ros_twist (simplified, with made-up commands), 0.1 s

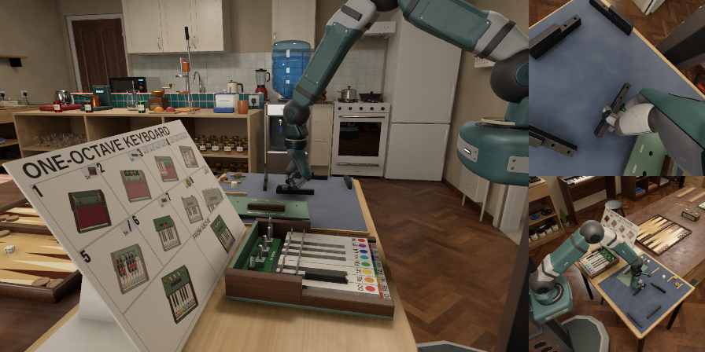R 589 -57 31, 60 7 -80, -79 -10 -60, 0, tips 46 60 110, 20 45 120, 6 40 64. Base. Camera 293 827 341, 37 -89 -28, -93 -38 -1

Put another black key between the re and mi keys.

twist: {linear: {x: 0.000, y: 0.000, z: 0.026}, angular: {x: 0.00, y: 0.00, z: 0.00}}
gripper: {position: 0.000}
thumb: {thumb_x: 0.000, thumb_y: 0.000, thumb_z: 0.000}
index: {index_x: 0.000, index_y: 0.000, index_z: 0.000}
middle: {middle_x: 0.000, middle_y: 0.000, middle_z: 0.000}
cmd_vel: {linear: {x: 0.000, y: 0.000}, angular: {z: 0.00}}
